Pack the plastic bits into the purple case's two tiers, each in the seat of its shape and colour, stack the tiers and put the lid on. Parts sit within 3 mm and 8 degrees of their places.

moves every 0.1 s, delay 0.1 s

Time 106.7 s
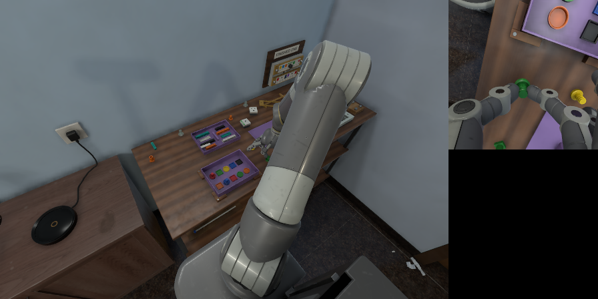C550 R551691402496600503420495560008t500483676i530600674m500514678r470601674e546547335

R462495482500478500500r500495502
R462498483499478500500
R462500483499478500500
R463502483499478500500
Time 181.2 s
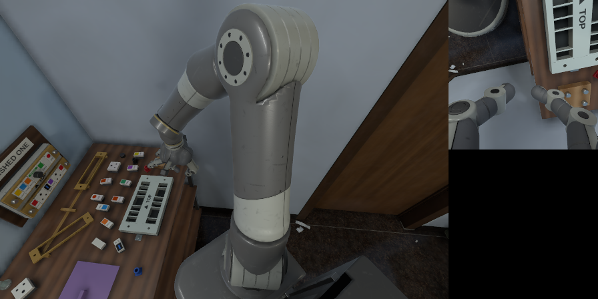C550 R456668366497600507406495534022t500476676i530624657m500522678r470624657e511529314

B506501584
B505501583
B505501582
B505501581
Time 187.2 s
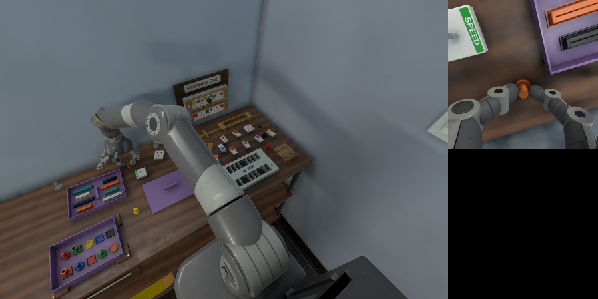C550 R378703403494600500401494486011t500482676i530624657m500517678r470624657e460596356

Rt500501500m500499500
Rt500503499i500498502m500494498r500498502
Rt500506497i500493506m500488495r500493506
Rt500509496m500485494
Ri500492506r500492506
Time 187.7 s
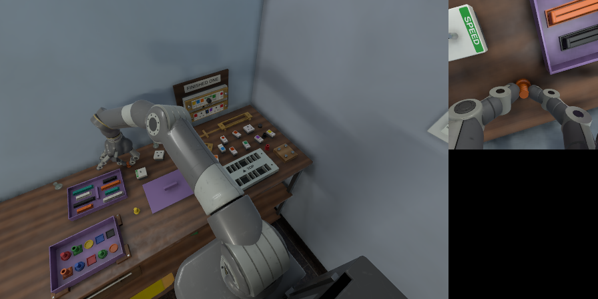C550 R378703403494600500401494486008t500484676i530621660m500515678r470621660e460596356

Rt500509496i500492506m500485494r500492506
Ri500492506r500492506
Ri500492505r500492505
Ri500492505r500492505
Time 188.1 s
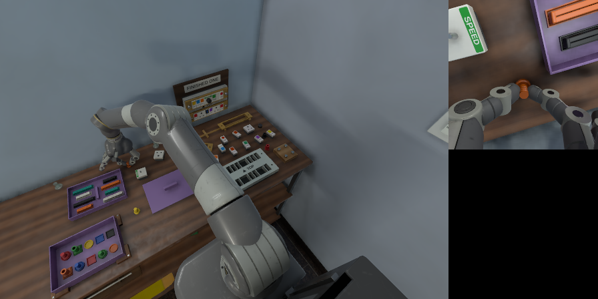C550 R378703403494600500401494486008t500484675i530612667m500515678r470612667e460596356

Ri500492505r500492505
Ri500492505r500492505
Ri500492505r500492505
hold
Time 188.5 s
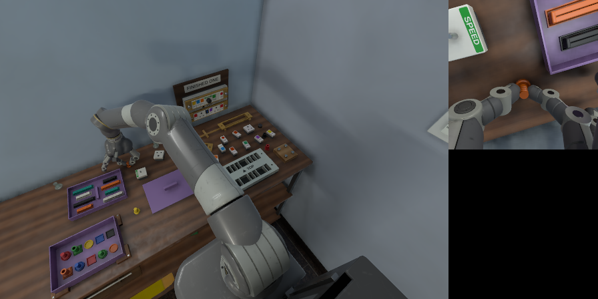C550 R378703403494600500401494486008t500484675i530602673m500515678r470602673e460596356

R500496500
R500491500500499500500
R501483498500496500500
R501478493500493500500
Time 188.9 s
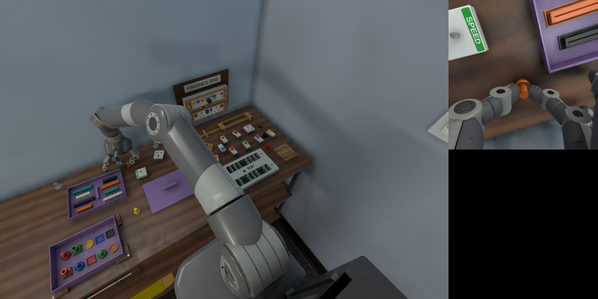C550 R378700403494600500401495485008t500484675i530598675m500515678r470598675e461594355

R503474482500488500500e510477499
R505475469499484499500e514472497
R507480459499482499500
R507486452500481499500
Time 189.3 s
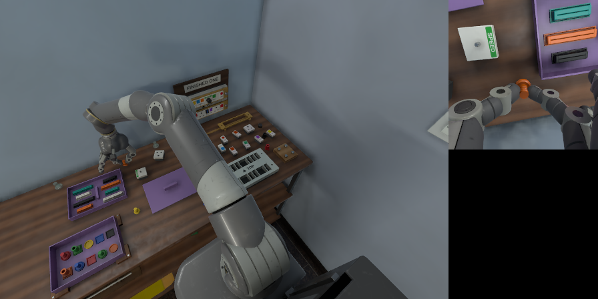C550 R380690393495600499406495466008t500484675i530598676m500515678r470598675e466581354

R507491450500481500500
R507494449499480500500
R508497449499480499500
R508499449500480499500e506485493
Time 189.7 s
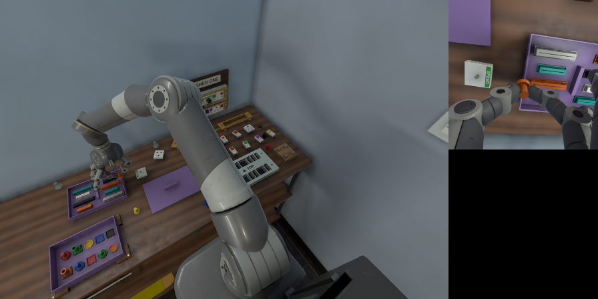C550 R383686371495600498421495439008t500484675i530598676m500515678r470598675e470569349

R508500448500480500500e505487493
R508500449499480500500
R507500449499481499500
R507500449499481499500
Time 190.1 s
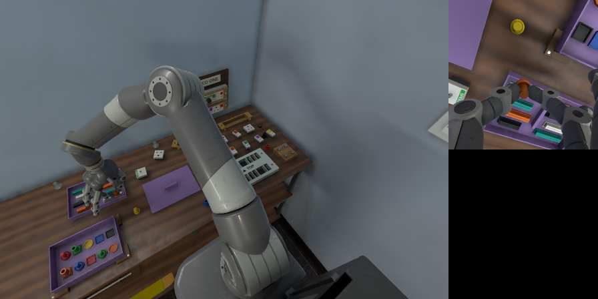C550 R386686348497600497443496418007t500484675i530598676m500515678r470598675e472563345

R507500448499480500500
R508500449500480500500
R508502449500480500500
R508505450500481499500e491498493
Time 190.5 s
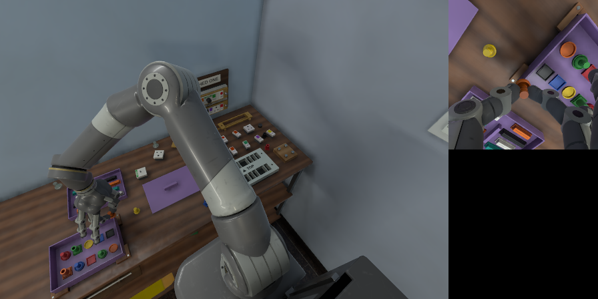C550 R389686325498600496471496405007t500484675i530598676m500515678r470598675e469559340

R507508455499483499500e489503495
R505511463499485500500
R503514475500488500500
R502514486500491500500
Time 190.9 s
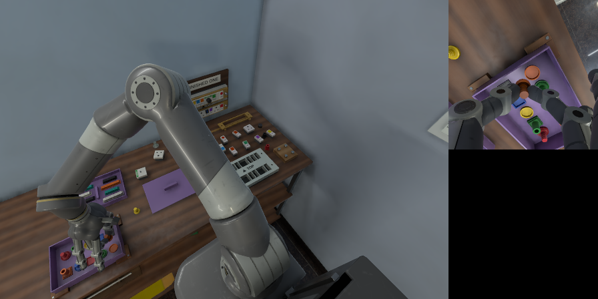C550 R392690307499600496495496400007t500484675i530598676m500515678r470598675e464560337

R501509495
R501503499499499500500
hold
hold
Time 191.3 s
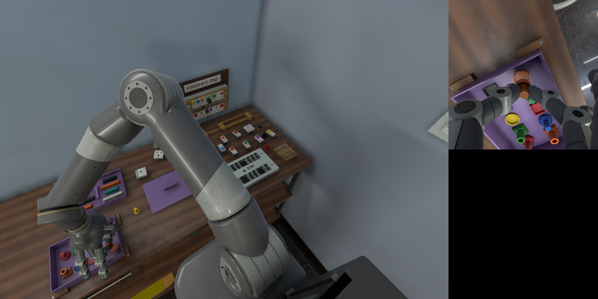C550 R392693304500600496502496400007t500484675i530598676m500515678r470598675e463562337

R500508502498500500500
R500516502497500501500
R500517502
R501514501499500500500
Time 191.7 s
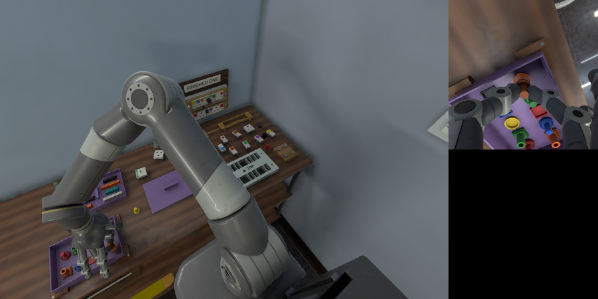C550 R392698305499600493501493400007t500484675i530598676m500515678r470598675e462566340

R500509500
R500506500t500506498m500489496
R500503500t500502500m500496499
R500502500t500499500m500501500
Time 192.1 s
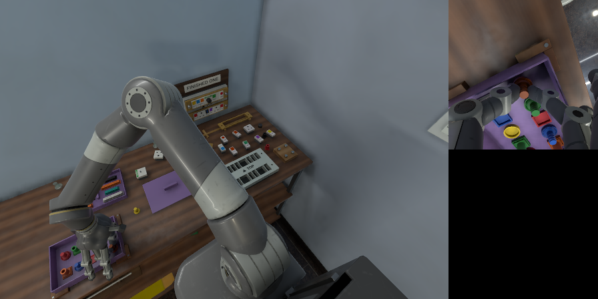C550 R392702305499600492501492400008t500484675i530598676m500515678r470598675e460568340

R500500500t500498500m500502500
Rt500497500m500503500
Rt500497500m500503500
hold
Rt500497500i500511494r500511494
Ri500518488r500515491
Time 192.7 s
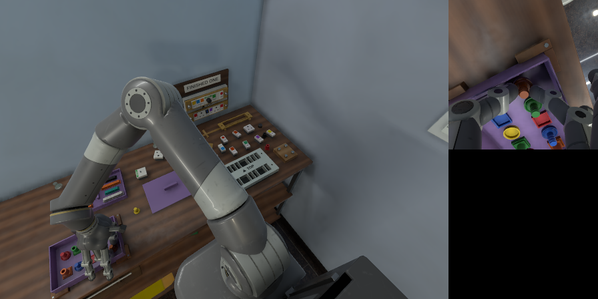C550 R392702305499600492501492400016t500480676i530598675m500519678r470598675e460568340

R500498500i500519488r500515491
R500493501500501500500i500515489r500512492
R501486501500503501500i500511491r500510492
R505481503500508501500i500507494r500507494
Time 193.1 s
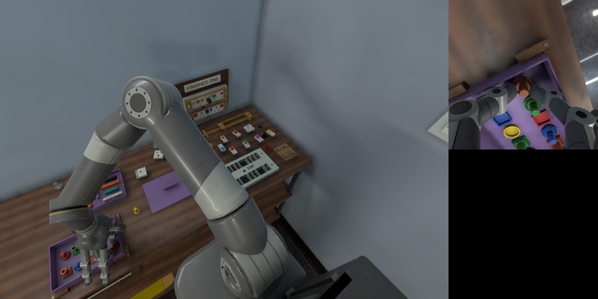C550 R392700305499600492500492400018t500478676i530619662m500520678r470616664e462565340

R510478506500514501500t500496500m500504500r500509492
R518478513500519502500t500495500m500505500r500509492
R526481519500522502500i500501499e534474499
R532486524501524502500e535475497
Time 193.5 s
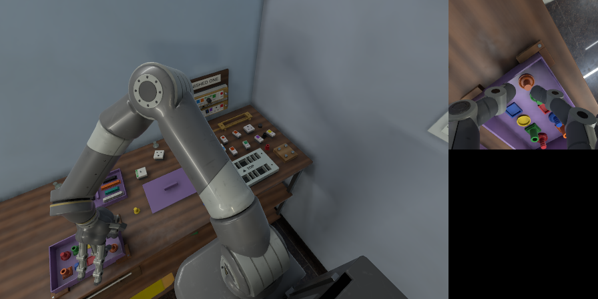C550 R398691309495600494477493403025t500475676i530624658m500523678r470622660e474555338

R534491526501525502500
R536495526501526502500
R536497526501526502500
R536498526502526502500
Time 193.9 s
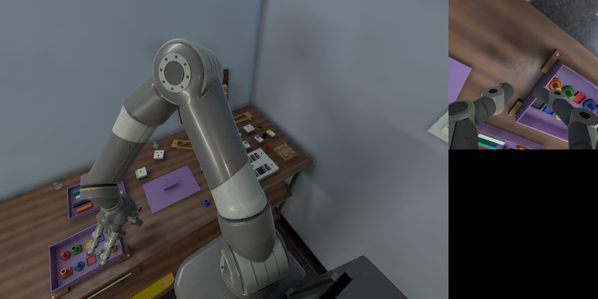C550 R413687321489599498442492419028t500474676i530624657m500524678r470623658e487544333

R536500527502526501500
R535500527502526501500
R535500527503525501500
R535500526503525501500
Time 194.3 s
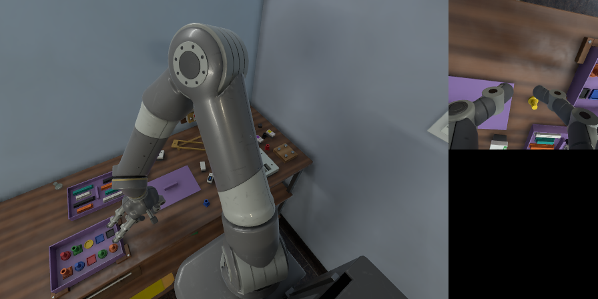C550 R429687333487599506415492448028t500474676i530624657m500524678r470623658e495536324

R535500526503526500500
R535500527503526500500
R535500526503526500500
R535499526503526499500
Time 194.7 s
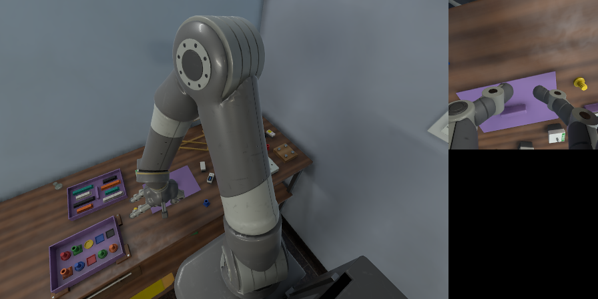C550 R445687344490598514401492485028t500474676i530624657m500524678r470623658e497532318

R535499527503526499500
R534500527503526499500e503498497
R534500527504526499500e503500500
R534499527504525498500e502500502
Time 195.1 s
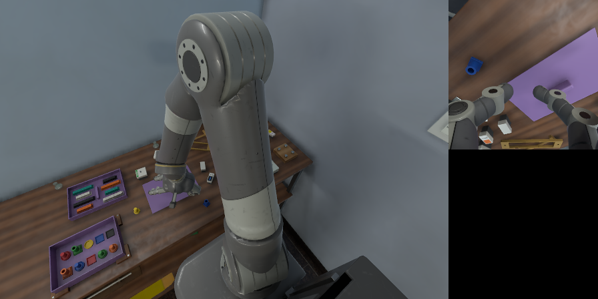C550 R460687356498598521403493525028t500474676i530624657m500524678r470623658e499531316

R534499527503525498500e502501504
R535500528502526498500e502503506
R535500528502526498500e502504508
R534499527503526497500e502505511
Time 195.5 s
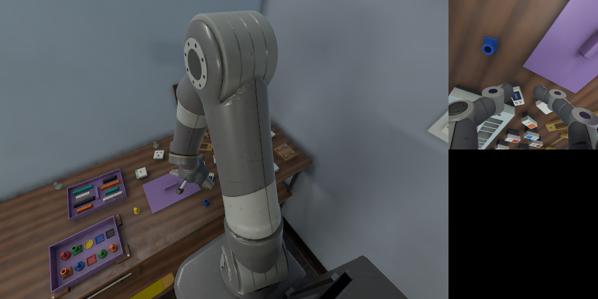C550 R476687368509597523420493560028t500474676i530624657m500524678r470623658e501532319

R534500527502526497500e502506513
R534500528502526497500e502507515
R534500528502525497500
R534500528502525497500
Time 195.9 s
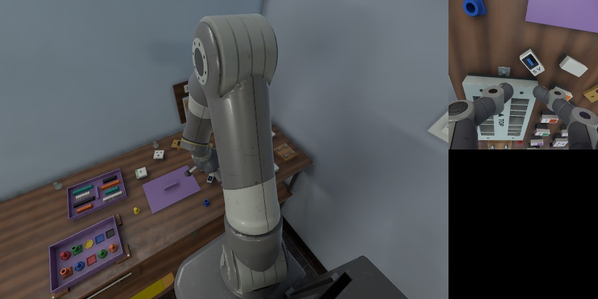C550 R492687380521596519450494586028t500474676i530624657m500524678r470623658e502535325

R534500528501526497500
R534500529501526497500
R535500529501525497500
R534500528500525497500
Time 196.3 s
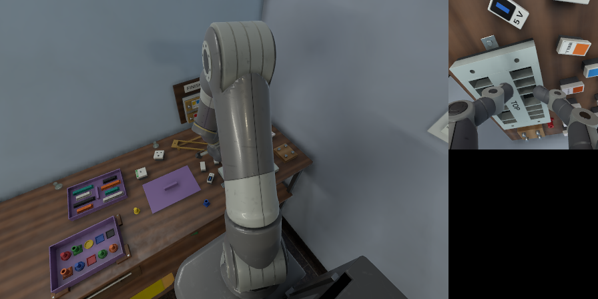C550 R507687392531595510487494599028t500473676i530624657m500524678r470623658e505541334

R535500528500526496500
R535500529500525496500
R535500529500525497500e512522525
R536500529499526497500
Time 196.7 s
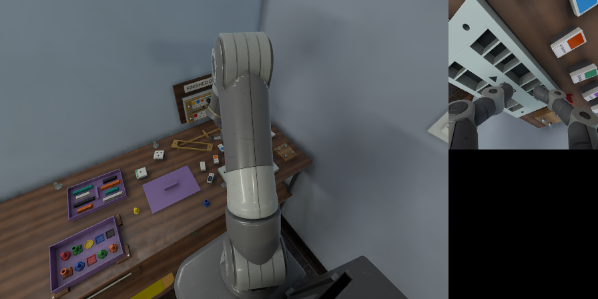C550 R523687405537593495526494596028t500473676i530624657m500524678r470623658e509549345

R536500529499525497500
R535501529499525498500
R535502529499525498500
R537504529499525498500
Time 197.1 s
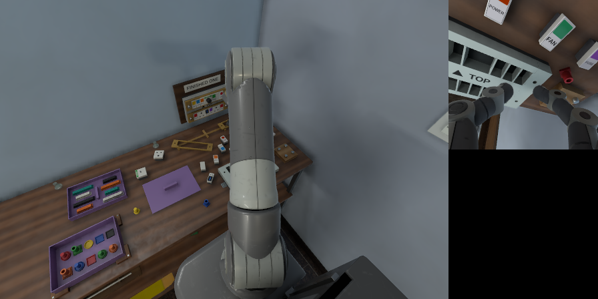C550 R539687417535591478562495578028t500473676i530624657m500524678r470623658e515563357

R535506528498525498500
R532509524498523498500
R526511521499519498500
R517513514499515499500
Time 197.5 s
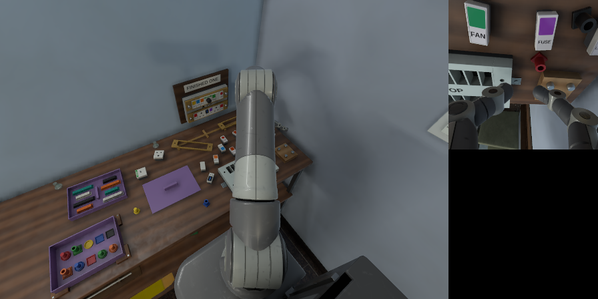C550 R553690427526589464586495551028t500473676i530624657m500524678r470623658e521583368

R510513508500511499500
R504508503
R501502501500501500500
hold
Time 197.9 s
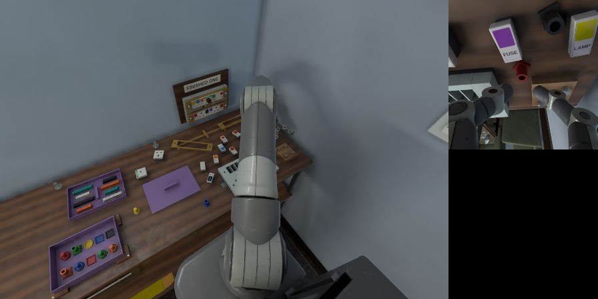C550 R557695431522589460592495539028t500473676i530624657m500524678r470623658e524592371

R500500500
R500501500
R500506500501498500500
R500513500501497500500
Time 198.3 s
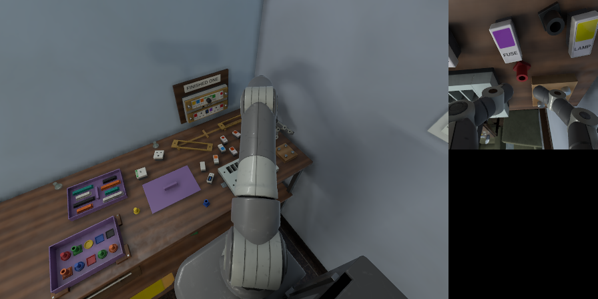C550 R557695431522589460592495539028t500473676i530624657m500524678r470623658e524592371

R499515500500497500500
R499514500
R500510500
R500506500t500504500m500496500r500502498
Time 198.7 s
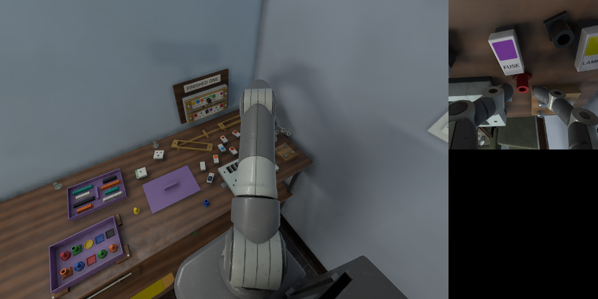C550 R557701431523589461590495542028t500473676i530624657m500524678r470623658e524595372

R500503500t500505500m500495500
R500502500t500505500m500495500
Rt500505500m500495500r500502498
Rt500505500m500495500
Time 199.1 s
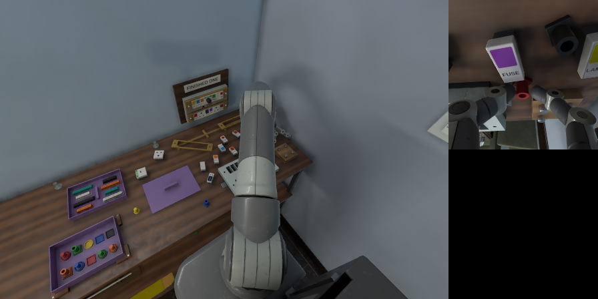C550 R557703431523589461590495542019t500478676i530624657m500520678r470623659e524596372

Rt500505500m500495500
Rt500501500m500497499r500502498
Rt500502499i500495504m500495498r500499500
Rt500504498i500493506m500492497r500498502
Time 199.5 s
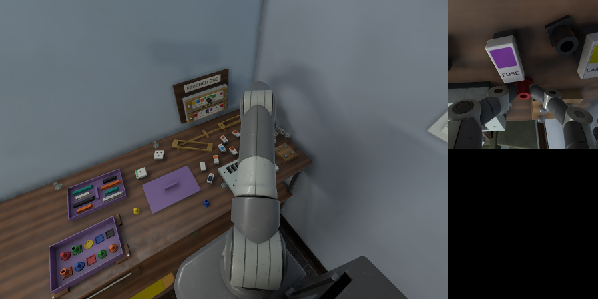C550 R557703431523589461590495542015t500480676i530624657m500518679r470621660e524596372

Ri500493506m500493498r500498502
Ri500492506r500499500
R500499500
R500496500
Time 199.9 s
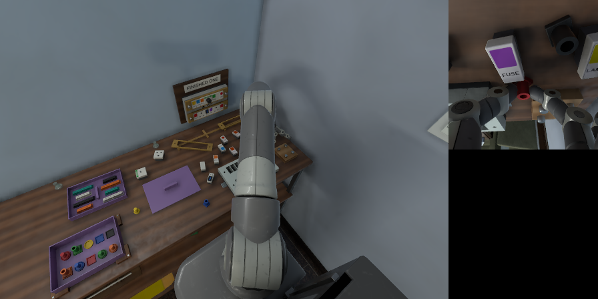C550 R557703431523589461590495542014t500481676i530616664m500518679r470617663e524596372

R499491500i500496503r500494504e502493497
R497483498500501500500e501487496
R494477495500503500500e498481494
R485473488500504500500e493471491
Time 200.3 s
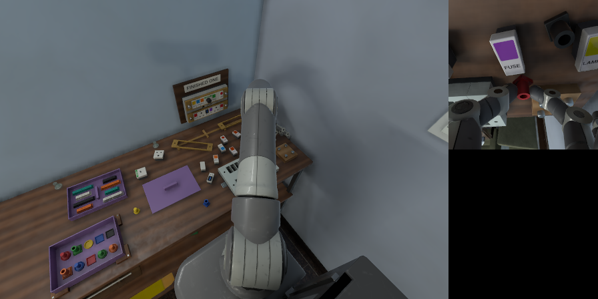C550 R556697430523589461591495541014t500481676i530611667m500518679r470612666e524590370

R474474480500505500500e488464488
R465480473500506500500e484462485
R459486469499506500500e483465484
R457492468499506500500e483470485
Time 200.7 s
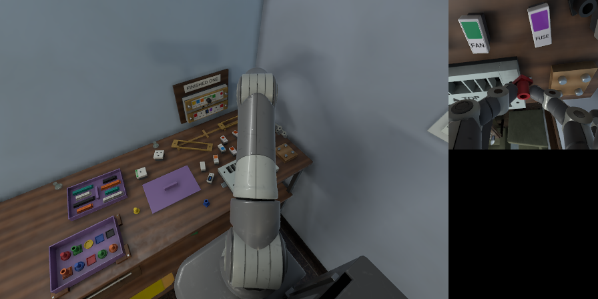C550 R544688421520589460594495534014t500481676i530611668m500518679r470611667e517573364

R457495467499507500500e484474485
R456498466499507500500
R456499467499506500500
R456500467499506500500
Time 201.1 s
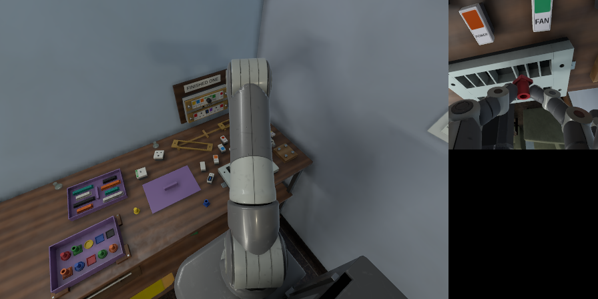C550 R522686405516589457597494524014t500481676i530611668m500518679r470611667e510563357

R457500467500507501500
R457500467500507501500
R457499467499506500500e488486486
R456500468499506500500
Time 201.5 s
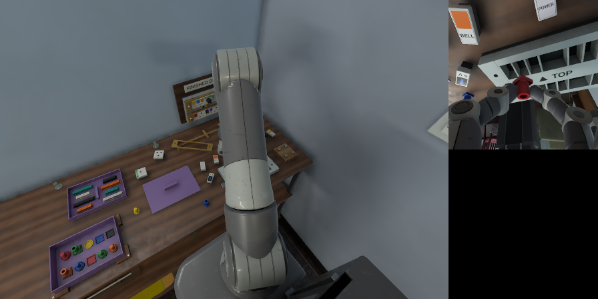C550 R505686392512589456599494515014t500481676i530611668m500518679r470611667e503555350

R457500468500507501500
R456500467500507501500
R457499467500506500500
R457499467499506500500
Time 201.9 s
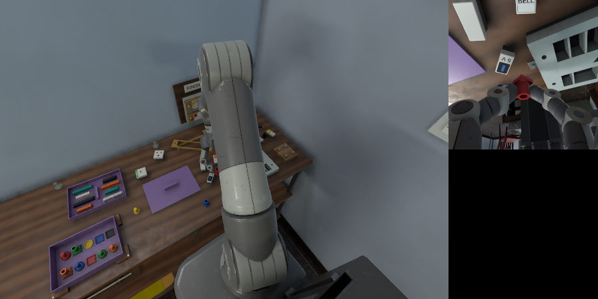C550 R485686377507589455600494505014t500481676i530610668m500518679r470611667e496550344

R457500467499506501500
R457500467500506501500e489493488
R457500467500507501500e489493488
R457500467500507501500e487494488
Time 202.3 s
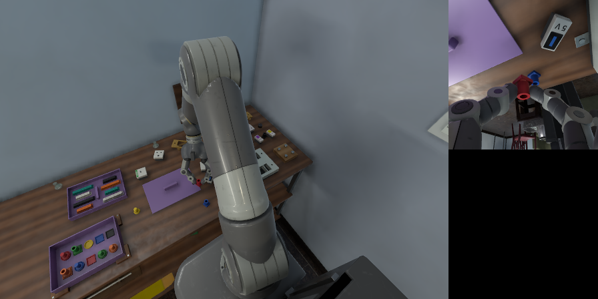C550 R466686363503589455600495496014t500481676i530610668m500518679r470611667e490547338

R457499468500506500500e486495488
R457499467500506500500
R457500467500507501500
R456500467500507501500
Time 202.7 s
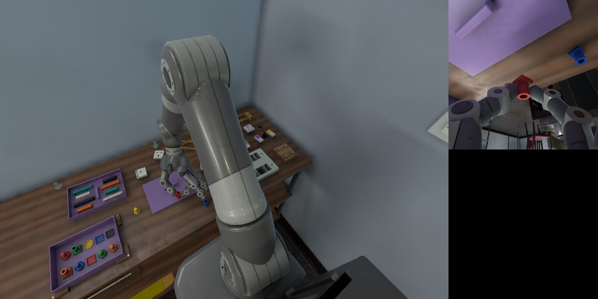C550 R447686348499589455599494486014t500481676i530610668m500518679r470611667e483545332

R457500467500506501500
R457500467500506501500
R457499467500506500500
R457499467500507500500e485502490
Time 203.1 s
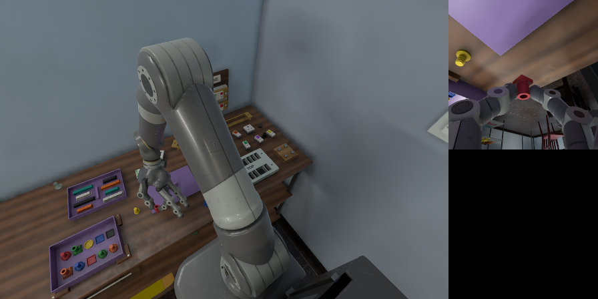C550 R427686334494589455597495476014t500481676i530610668m500518679r470611667e475545326

R457500467500507501500
R457500468500506501500
R457500467500506501500
R457500467500507501500
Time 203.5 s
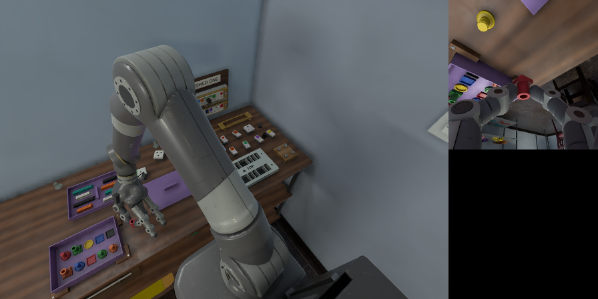C550 R408686319490589456594494467014t500481676i530610668m500518679r470611667e467546321

R457500467500507501500
R457502467500506501500
R458504468500506501500
R462508472500506501500
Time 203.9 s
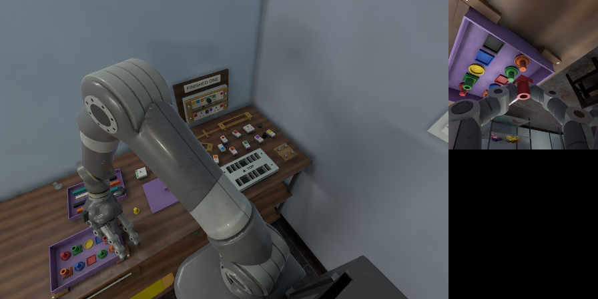C550 R389687305485589457591495458014t500481676i530610668m500518679r470611667e457549314

R468511477500505501500e482513494
R479514484500504501500
R489514491500503501500
R496509497
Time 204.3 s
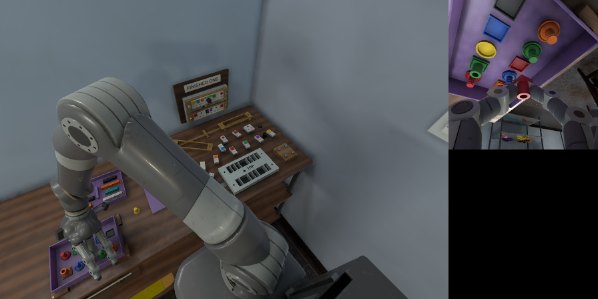C550 R377692296482589458588495452014t500481676i530610668m500518679r470611667e451554312

R499503500
hold
hold
hold
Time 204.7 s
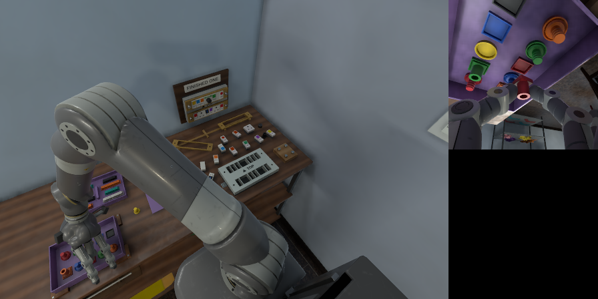C550 R376693295481589458587495451014t500481676i530610668m500518679r470611667e450555313

hold
R498508501497494494500
R495516502495488488500
R495518503496490489500
R499514502498495495500
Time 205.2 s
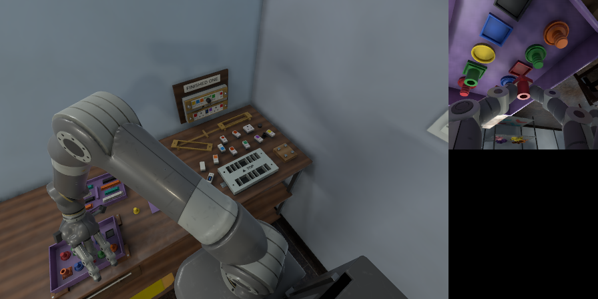C550 R375698296496588453591484461014t500481676i530610668m500518679r470611667e442565313

R502508500
R500505500t500502500m500495498
R499504500t500501500m500498499
R500502500t500499500m500501500
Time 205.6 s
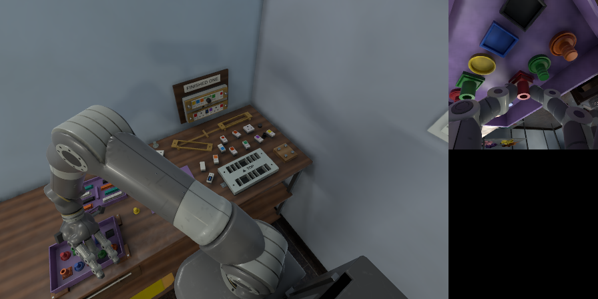C550 R375701296499588452591481464014t500480676i530610668m500518679r470611667e440568314

Rt500498500m500502500
Rt500496500m500503500
Rt500495500m500504500
R500499500t500497500i500503498m500504500r500502498
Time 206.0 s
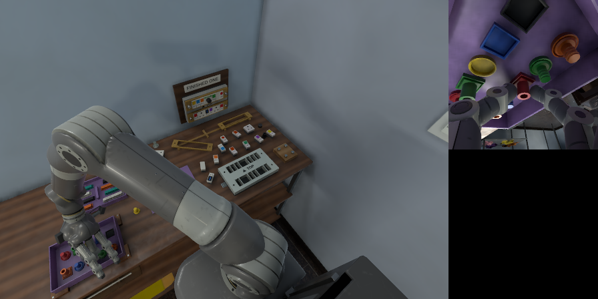C550 R375702296499588452591481464019t500478676i530610668m500520679r470611667e440568314

Ri500508494r500508494
Rt500499500i500511492r500510492
R500499500i500510492r500510493
R500493500i500507494m500500499
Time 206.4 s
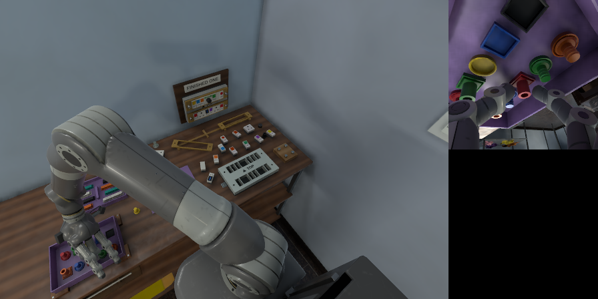C550 R375701296499588452591481464025t500475676i530619662m500523679r470618662e440567314

R502486500501500499500r500504497
R507479503502501499500i500505496r500502498
R513475507503501500500t500498500m500501500
R525477513504502500500i500504496
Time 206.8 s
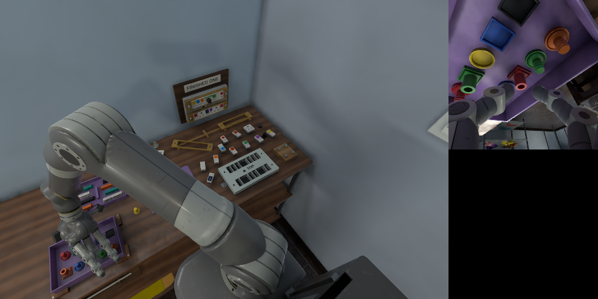C550 R377694297499589454591481462025t500475676i530622659m500523678r470624658e445560311

R536482518505502499500i500501499
R542488521505502499500m500501500e527473500
R545492524505503499500e528476501
R547496524506503498500e526479499
